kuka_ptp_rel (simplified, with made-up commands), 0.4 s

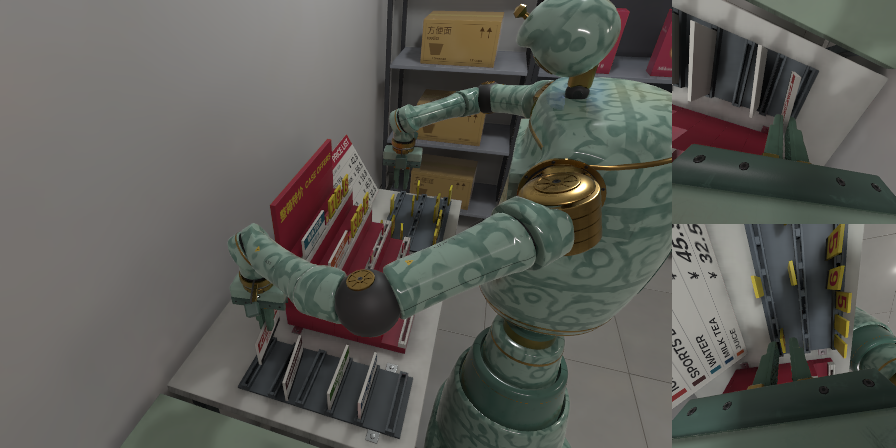R joints 69 57 -76 110 108 -106 -14, 432 -278 164, 0 0 -100, -99 -16 0, 16. L joints 77 48 -84 74 109 -95 -22, 541 352 139, 0 0 -100, 98 22 0, 5. Torso joints 378. Base. Camera 138 834 824, 35 -74 -58, -91 -40 -3

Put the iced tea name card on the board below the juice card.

R: PTP_REL {A1 -10.20, A2 8.37, A3 2.16, A4 -4.42, A5 -8.12, A6 12.72, A7 -18.88}
L: PTP_REL {A1 12.76, A2 3.29, A3 -2.57, A4 13.11, A5 12.51, A6 -13.13, A7 14.56}
L: GRIP(0.1)
